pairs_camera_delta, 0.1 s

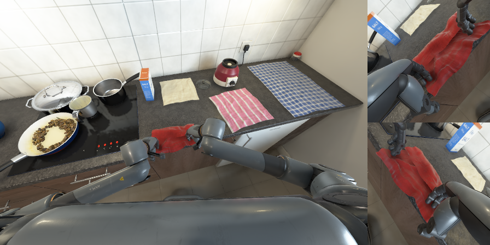R 56 104 657, 9 68 73, -58 -56 59, 50, tips 17 14 124, 27 80 125, 6 80 124, -16 81 121. L -147 151 625, 1 68 73, 1 73 -68, 50, tips 16 -14 124, 27 -80 125, 6 -80 125, -16 -80 121. Base. Head -2 55. Camera 1520, 0 -57 -82

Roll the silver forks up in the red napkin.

R: position x=+2 y=+5 z=-1 rotation rx=-0.5 ry=+1.6 rz=+1.4 grip=+1 thumb thumb_x=+0 thumb_y=+0 thumb_z=+0 index index_x=+0 index_y=+0 index_z=+0 middle middle_x=+0 middle_y=+0 middle_z=+0 ring ring_x=+0 ring_y=+1 ring_z=+0 | L: position x=+0 y=+2 z=+1 rotation rx=-0.5 ry=-0.1 rz=+0.1 grip=-1 thumb thumb_x=+0 thumb_y=+0 thumb_z=+0 index index_x=+0 index_y=+1 index_z=+0 middle middle_x=+0 middle_y=+0 middle_z=+0 ring ring_x=+0 ring_y=+0 ring_z=+0 | base forward=+0 left=+0 turn_left=+0.0
